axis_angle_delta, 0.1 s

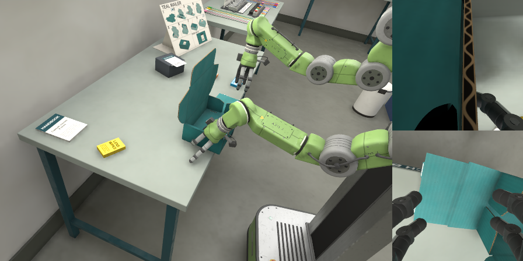R 486 -342 918, 3 21 -98, -7 98 20, 79, tips 18 -48 147, 18 47 147, -18 48 146, -18 -47 147. L 618 -9 814, 49 -18 -85, 31 95 -3, 126, tips 18 101 130, 18 -107 124, -18 -5 145, -18 15 142. Base. Camera 597 738 1506, 4 -76 -65, -98 -17 13

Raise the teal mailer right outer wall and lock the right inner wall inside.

right position: -2.9 -3.8 -1.3; rotation: 0.90 0.22 -0.38 9.1; gripper: 8.0; thumb: 0.0 0.0 0.0; index: 0.0 0.0 0.0; middle: 0.0 0.0 0.0; ring: 0.0 0.0 0.0
left position: -0.1 0.1 -2.2; rotation: -0.35 -0.93 0.13 1.1; index: 0.0 0.0 0.0; middle: 0.0 1.2 -0.5; ring: 0.0 -1.3 -0.4
base: 0.0 0.0 0.0
